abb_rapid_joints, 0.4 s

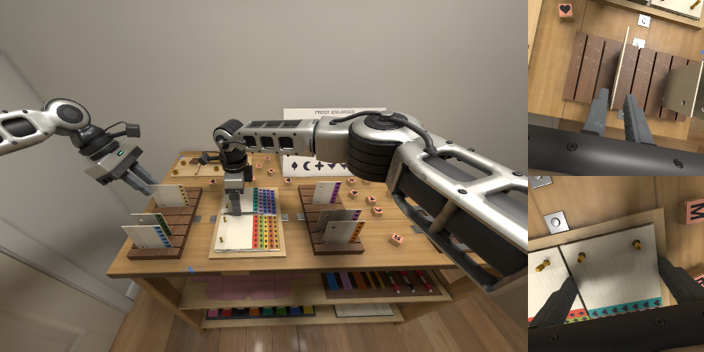R joints 90 -4 -103 59 -84 79 -27, 493 60 32, 0 0 -100, 100 -1 0, 99. L joints 93 62 -96 87 114 -78 -69, 475 292 103, -1 -41 -91, -100 1 0, 20. Torso joints 409. Base. Head -2 40. Camera 125 -3 431, 76 -3 -65, -3 -100 0
T_ROB_R: MoveAbsJ [89.5,-4.2,-103.2,58.9,-83.6,78.6,-26.9], vmax, fine, tool0;
T_ROB_R: g_MoveTo 99.2;
T_ROB_L: MoveAbsJ [93.1,62.4,-96.0,86.8,114.1,-77.8,-69.1], vmax, fine, tool0;
T_ROB_L: g_MoveTo 20.4;
Set_torso [408.9];
Set_base [0.0,0.0,0.0];
Set_head [-2.0,40.4];

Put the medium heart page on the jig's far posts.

T_ROB_R: MoveAbsJ [89.7,-3.8,-103.4,59.8,-84.0,78.2,-26.3], vmax, fine, tool0;
T_ROB_R: g_MoveTo 110.0;
T_ROB_L: MoveAbsJ [93.0,62.4,-95.9,86.9,114.1,-77.7,-69.0], vmax, fine, tool0;
T_ROB_L: g_MoveTo 0.4;
